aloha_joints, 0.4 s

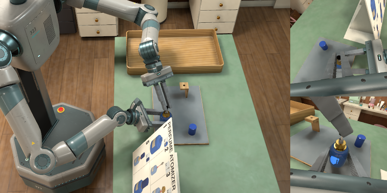R joints 42 31 -61 105 -154 41 29, 705 -10 46, 67 58 -47, 66 -76 0, 55. L joints 65 25 -67 105 -131 72 33, 702 -12 138, 50 -41 -76, -63 -78 0, 13. Torso joints 695. Base. Camera 946 -913 1342, -23 59 -77, 93 37 1
[1.140, 0.440, -1.170, 1.826, -2.288, 1.259, 0.583, 0.10, 0.737, 0.542, -1.061, 1.825, -2.694, 0.716, 0.507, 0.43, 0.695, 0.000, 0.000, 0.000]

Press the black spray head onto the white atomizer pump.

[1.135, 0.436, -1.173, 1.816, -2.291, 1.251, 0.577, 0.00, 0.738, 0.541, -1.062, 1.823, -2.691, 0.715, 0.506, 0.35, 0.695, 0.000, 0.000, 0.000]
